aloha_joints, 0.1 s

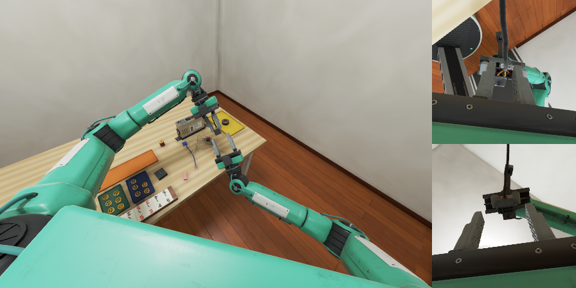R joints 33 20 -74 97 -107 -46 98, 558 86 234, 64 52 57, -25 84 -49, 60. L joints 65 34 -56 89 -77 94 62, 593 116 261, -27 -53 -80, 25 -85 47, 24. Torso joints 696. Camera 133 17 684, 65 14 -75, 21 -98 0
[1.135, 0.602, -0.969, 1.562, -1.350, 1.647, 1.090, 0.22, 0.583, 0.342, -1.292, 1.700, -1.866, -0.807, 1.711, 0.54, 0.696]

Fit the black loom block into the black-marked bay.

[1.154, 0.615, -0.985, 1.559, -1.398, 1.642, 1.111, 0.00, 0.553, 0.398, -1.309, 1.741, -1.894, -0.838, 1.727, 0.54, 0.696]
